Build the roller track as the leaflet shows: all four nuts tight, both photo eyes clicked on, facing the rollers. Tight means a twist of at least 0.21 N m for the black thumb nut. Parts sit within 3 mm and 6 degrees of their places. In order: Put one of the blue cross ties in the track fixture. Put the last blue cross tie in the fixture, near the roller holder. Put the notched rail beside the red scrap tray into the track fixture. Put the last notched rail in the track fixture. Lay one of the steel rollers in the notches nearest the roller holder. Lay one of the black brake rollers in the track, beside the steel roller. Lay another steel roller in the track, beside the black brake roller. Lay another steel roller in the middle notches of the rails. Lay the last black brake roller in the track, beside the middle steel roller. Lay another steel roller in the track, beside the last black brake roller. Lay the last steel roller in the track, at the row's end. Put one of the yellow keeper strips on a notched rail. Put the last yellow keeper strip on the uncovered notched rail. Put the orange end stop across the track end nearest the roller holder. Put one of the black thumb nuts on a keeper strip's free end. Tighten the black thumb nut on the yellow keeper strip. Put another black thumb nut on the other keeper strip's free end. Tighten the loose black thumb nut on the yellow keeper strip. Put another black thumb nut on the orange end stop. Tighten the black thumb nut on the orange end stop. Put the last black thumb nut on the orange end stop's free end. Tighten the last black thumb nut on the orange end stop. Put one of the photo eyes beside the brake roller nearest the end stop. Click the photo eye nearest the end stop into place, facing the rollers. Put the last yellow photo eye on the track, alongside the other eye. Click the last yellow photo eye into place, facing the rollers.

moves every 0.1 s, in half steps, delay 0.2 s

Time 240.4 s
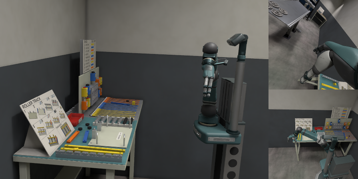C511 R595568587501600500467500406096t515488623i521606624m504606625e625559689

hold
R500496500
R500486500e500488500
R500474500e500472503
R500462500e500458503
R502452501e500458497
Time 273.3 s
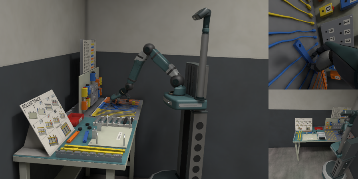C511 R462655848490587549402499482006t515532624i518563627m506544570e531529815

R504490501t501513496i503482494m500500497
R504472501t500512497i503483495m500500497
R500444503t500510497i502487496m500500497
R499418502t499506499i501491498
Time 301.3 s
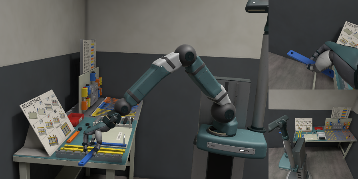C511 R456625528490592461404501527010t516527624i516559626m506545563e558522560

B559495419
B557495421
B553496427
B549496433
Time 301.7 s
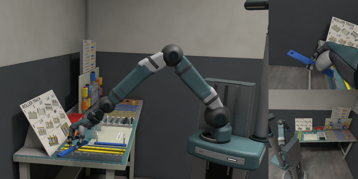C511 R436625545481592465413501549010t516527624i516559626m506545563e542522552

B545496438
B541497444
B536497453
R500498500 B531498459
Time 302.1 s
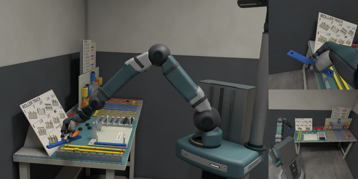C511 R423625563475592469424501565010t516527624i516559626m506545563e528522548

R500498500 B526498465
B520498474
B514499481
R503498500 B508499490
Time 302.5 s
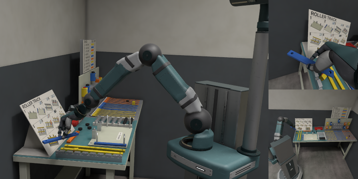C511 R416626574471592472432501574010t516527624i516559626m506545563e518522547

R501498498
hold
hold
hold
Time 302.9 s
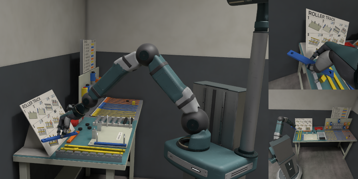C511 R415625575471592473434501575010t516527624i516559626m506545563e516522547

Rt500511497i501490497
hold
hold
hold
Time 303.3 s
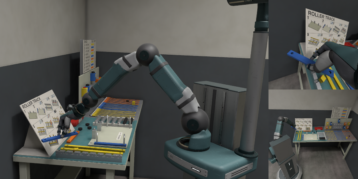C511 R415625576470592473434501575010t516528624i516560626m506545563e516522547

hold
R509498515500504500500
R520498536500508500500
R536498564500512500500
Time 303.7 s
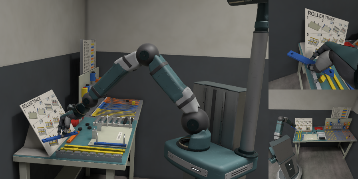C511 R415625576470592473434501575010t515528624i516560626m506545563e516522547

R548498584500516500500
R553498597500520500500
R554496602500522500500
R554498602500522500500
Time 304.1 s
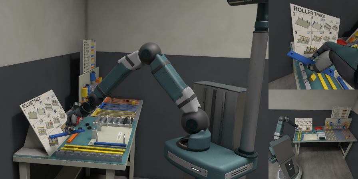C511 R422625590468592476442501581010t515528624i516560626m506545563e518521551

R556498603500520500500
R556498603501520498500
R557496605501520498500
R556496603500520500500
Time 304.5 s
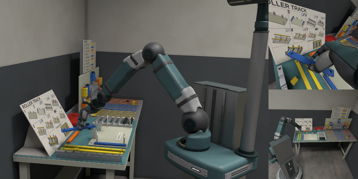C511 R433625610465591481455501589010t515528624i516560626m506545563e523521557

R557498605500520500500
R557498602500520500500
R557498602500520500500
R557498602502520501500t500505499i501493497
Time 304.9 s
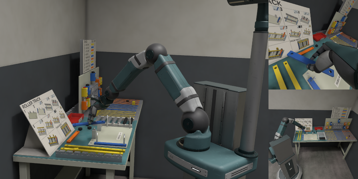C511 R443624631462592486468502595009t515529624i516559626m506545563e526522564

R557500605502518501500i501497499
R557500602501518498500t499497503i499502503m500499511
R557498602500518500500t499498503i499503503
R557498602500518500500t500501502i500500501
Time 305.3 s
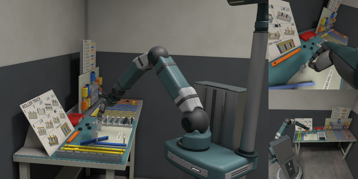C511 R454624652461591491481501598000t516537622i517550623m506545564e529525572

R557498602500516500500t500505500
R558498603503516500500t500507500m500500501
R558498603503516500500t500506500
R557498602502516501500t500503499i500497499
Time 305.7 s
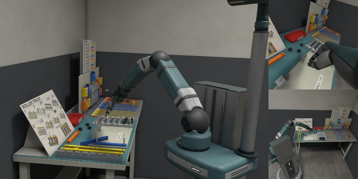C511 R465624672460592495493502600000t515537625i517551626m506544574e532531581

R555498601500514500500t501507497i501493497m500500498
R552504595500514500500t501509496i502490496m500500497
R548510584502512501500t501510497i502490497m500500497
R532526553m500500497
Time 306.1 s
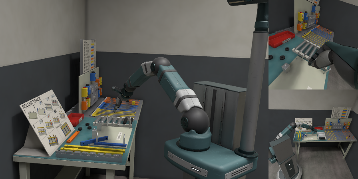C511 R475623693460592500503502600000t515540624i517550625m506544573e535539590

R515536522t501509497m500500497
R505528507m500500497
R503510502500500500500m500500497
Rm500500497
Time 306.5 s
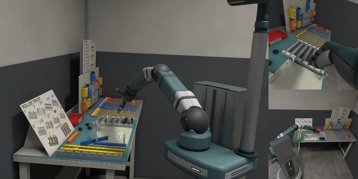C511 R480629702460592502508501600000t515540624i518550625m506544569e536548597

R501500498m500500497
Rm500500497
Rm500500497
Rm500501498
